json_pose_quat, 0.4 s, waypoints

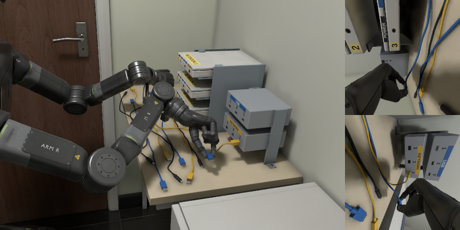R 667 -198 65, 4 -78 -62, 100 -1 7, 4, tips 12 32 126, 16 58 127, 6 44 65, -10 42 58, -22 41 52. L 661 313 60, 14 77 -62, -99 12 -8, 3, tips 12 -34 125, 16 -59 127, 6 -44 66, -10 -42 59, -22 -41 53. Base. Camera 330 -893 576, 27 85 -46, 96 -28 4
{"right": {"position": [0.667, -0.198, 0.065], "rotation": [0.327, 0.651, 0.622, -0.286], "gripper": 0.004, "thumb": [0.012, 0.032, 0.126], "index": [0.016, 0.058, 0.127], "middle": [0.006, 0.044, 0.065], "ring": [-0.010, 0.042, 0.058], "little": [-0.022, 0.041, 0.052]}, "left": {"position": [0.661, 0.313, 0.060], "rotation": [0.350, -0.608, 0.662, 0.263], "gripper": 0.003, "thumb": [0.012, -0.034, 0.125], "index": [0.016, -0.059, 0.127], "middle": [0.006, -0.044, 0.066], "ring": [-0.010, -0.042, 0.059], "little": [-0.022, -0.041, 0.053]}, "base": [0.000, 0.000, 0.000]}

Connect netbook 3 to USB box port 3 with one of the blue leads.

{"right": {"position": [0.666, -0.196, 0.095], "rotation": [0.376, 0.501, 0.752, -0.206], "gripper": 0.000, "thumb": [0.015, 0.047, 0.122], "index": [0.018, 0.045, 0.123], "middle": [0.006, 0.045, 0.064], "ring": [-0.011, 0.042, 0.057], "little": [-0.022, 0.042, 0.051]}, "left": {"position": [0.626, 0.265, 0.073], "rotation": [0.394, -0.461, 0.772, 0.189], "gripper": 0.000, "thumb": [0.015, -0.052, 0.119], "index": [0.018, -0.040, 0.120], "middle": [0.006, -0.045, 0.063], "ring": [-0.010, -0.043, 0.057], "little": [-0.022, -0.042, 0.051]}}
